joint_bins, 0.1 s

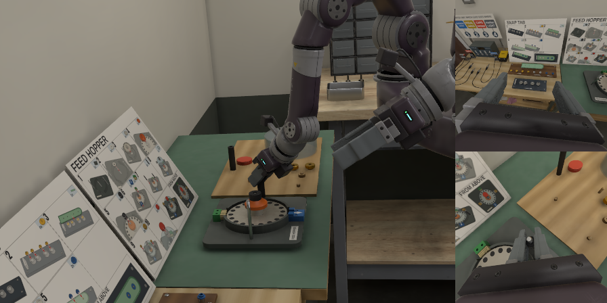R joints -17 22 76 72 -96 43 -13, 422 -234 78, 38 -59 -71, -84 -54 0, 17. L joints 52 -6 38 123 102 51 13, 399 350 339, 85 -15 -50, -29 -93 -23, 94. Torso joints 784. Base. Camera 699 1215 678, -13 -93 -33, -98 17 -10

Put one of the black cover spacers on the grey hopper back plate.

128 128 128 128 128 127 128 87 128 128 128 128 128 128 128 255 128 128 128 128
